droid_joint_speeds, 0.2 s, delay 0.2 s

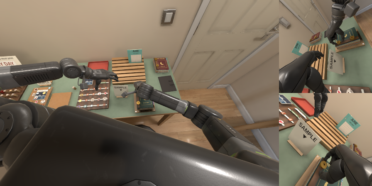R joints 43 7 -81 100 14 -77 57, 353 127 79, 0 1 -100, 86 50 0, 21, tips 15 22 124, 15 72 125, 7 44 74, -10 41 66, -22 39 59. L joints 95 94 -121 128 79 -33 -10, 307 315 162, 0 0 -100, -73 68 0, 96, tips 15 23 117, 21 -117 118, 4 -118 119, -13 -118 115, -28 -115 94. Torso joints 397. Base. Head 17 62. Camera 52 21 670, 45 14 -88, 29 -96 0

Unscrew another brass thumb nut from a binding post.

[-0.01, -0.01, 0.00, -0.01, -0.01, -0.01, 0.02, 0.87, 0.001, 0.007, 0.000, 0.003, -0.011, 0.000, 0.000, 0.000, 0.000, 0.000, 0.000, 0.000, 0.000, 0.000, 0.000, 0.00, 0.00, 0.00, 0.00, -0.01, 0.00, 0.01, 0.00, 0.000, 0.000, 0.000, 0.000, 0.000, 0.000, 0.000, 0.000, 0.000, 0.000, 0.000, 0.000, 0.000, 0.000, 0.000, 0.001, 0.000, 0.000, 0.00, 0.00, 0.00]
